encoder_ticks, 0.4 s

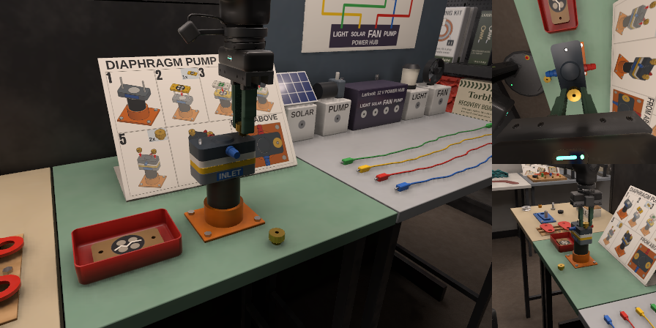R joints -70 37 67 0 76 -64, 310 503 180, 0 0 -100, 72 69 0, 25. Torso joints 430. Camera -204 329 340, 87 29 -40, 32 -95 1
1251,2464,2807,2050,2917,1325,25,430

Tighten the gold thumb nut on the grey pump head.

1250,2462,2809,2047,2917,1908,0,430
